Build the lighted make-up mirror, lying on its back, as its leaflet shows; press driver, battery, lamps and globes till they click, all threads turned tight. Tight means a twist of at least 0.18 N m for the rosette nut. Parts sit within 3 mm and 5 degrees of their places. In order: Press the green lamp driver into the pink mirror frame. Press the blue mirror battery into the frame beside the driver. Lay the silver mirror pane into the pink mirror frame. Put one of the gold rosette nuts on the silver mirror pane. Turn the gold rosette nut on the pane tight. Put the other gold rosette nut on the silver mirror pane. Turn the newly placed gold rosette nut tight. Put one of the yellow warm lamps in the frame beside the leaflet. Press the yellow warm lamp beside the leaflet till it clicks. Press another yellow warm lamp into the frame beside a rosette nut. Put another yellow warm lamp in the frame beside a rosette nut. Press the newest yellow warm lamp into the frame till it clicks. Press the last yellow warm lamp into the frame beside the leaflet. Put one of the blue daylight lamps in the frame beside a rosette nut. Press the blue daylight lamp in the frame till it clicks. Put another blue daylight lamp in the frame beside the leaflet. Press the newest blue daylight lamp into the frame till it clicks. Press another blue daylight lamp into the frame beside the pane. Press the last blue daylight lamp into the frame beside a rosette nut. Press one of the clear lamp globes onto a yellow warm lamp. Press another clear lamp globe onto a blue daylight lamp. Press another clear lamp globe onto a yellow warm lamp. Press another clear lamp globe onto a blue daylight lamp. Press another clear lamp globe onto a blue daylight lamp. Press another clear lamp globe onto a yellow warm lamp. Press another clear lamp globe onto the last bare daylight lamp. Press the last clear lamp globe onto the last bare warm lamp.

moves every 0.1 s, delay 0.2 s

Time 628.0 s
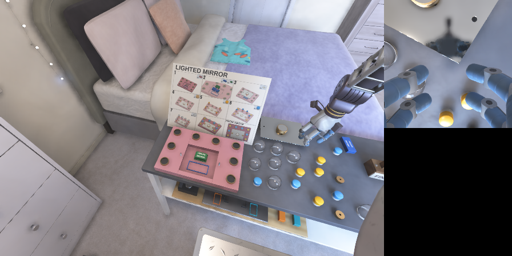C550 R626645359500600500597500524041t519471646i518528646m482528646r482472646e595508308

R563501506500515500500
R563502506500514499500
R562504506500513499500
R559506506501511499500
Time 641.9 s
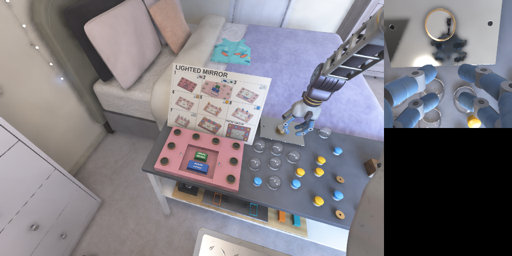C550 R605641368500600500596500473023t519480647i518519646m482519647r482481647e584506311

R504510532i500507500m500507500r500493500
R503520527
R502524518
R501521509
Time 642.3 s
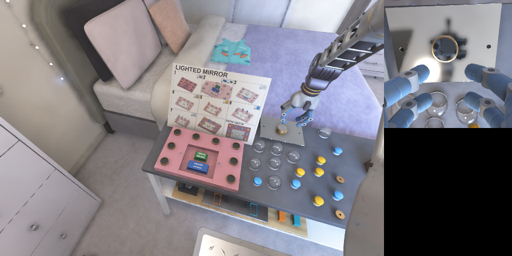C550 R607639379500600500596500473040t519471647i518528647m482528647r482472647e584511316

R501512503
R500504501
hold
hold
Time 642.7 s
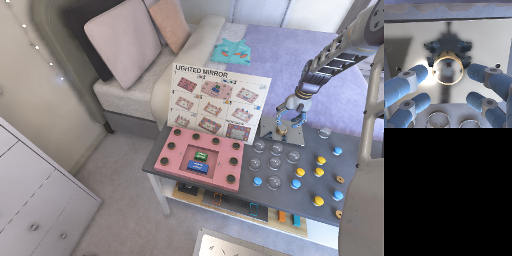C550 R607647384500600500596500473043t519470647i518529647m482529647r482471647e585520321

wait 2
R500514501
R500528501
R500528500
R500517499
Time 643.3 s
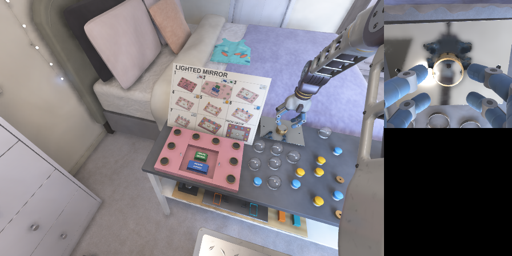C550 R607649385500600500596500473043t519470647i518529647m482530647r482471647e585521321

R500509500
hold
hold
hold
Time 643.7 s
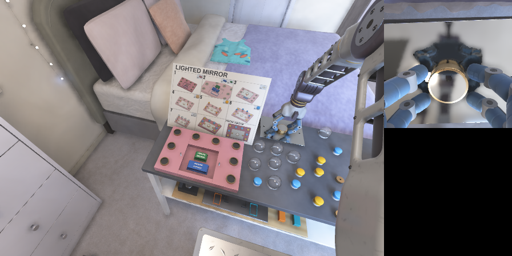C550 R607658385500600500596500473043t519470647i518529647m482530647r482471647e586527324

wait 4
R499502500t500504500i500497500m500496500r500504500
R499503500t500507500i500493500m500493500r500507500
Rt500505500i500490500m500495500r500505500
Rt500505500i500495500m500495500r500505500
